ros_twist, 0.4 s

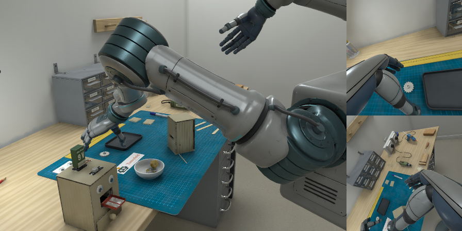R 503 -94 356, 41 76 -51, 57 -65 -50, 93, tips 15 -10 122, 21 103 119, 4 105 123, -13 105 119, -28 101 98. L 659 267 45, 24 -19 -95, -64 -77 -1, 93, tips 15 10 122, 21 -103 119, 4 -105 123, -13 -105 120, -28 -101 98. Camera -146 610 453, 74 -57 -35, -62 -79 -1

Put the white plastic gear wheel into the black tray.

right_twist: {linear: {x: 0.000, y: 0.000, z: 0.000}, angular: {x: 0.00, y: 0.00, z: 0.00}}
right_gripper: {position: 0.093}
right_thumb: {thumb_x: 0.000, thumb_y: 0.000, thumb_z: 0.000}
right_index: {index_x: 0.000, index_y: 0.000, index_z: 0.000}
right_middle: {middle_x: 0.000, middle_y: 0.000, middle_z: 0.000}
right_ring: {ring_x: 0.000, ring_y: 0.000, ring_z: 0.000}
right_little: {little_x: 0.000, little_y: 0.000, little_z: 0.000}
left_twist: {linear: {x: 0.000, y: 0.002, z: -0.001}, angular: {x: -0.01, y: -0.02, z: 0.01}}
left_gripper: {position: 0.093}
left_thumb: {thumb_x: 0.000, thumb_y: 0.000, thumb_z: 0.000}
left_index: {index_x: -0.003, index_y: -0.002, index_z: 0.000}
left_middle: {middle_x: 0.000, middle_y: 0.017, middle_z: 0.003}
left_ring: {ring_x: 0.000, ring_y: 0.003, ring_z: 0.000}
left_little: {little_x: 0.000, little_y: 0.000, little_z: 0.000}
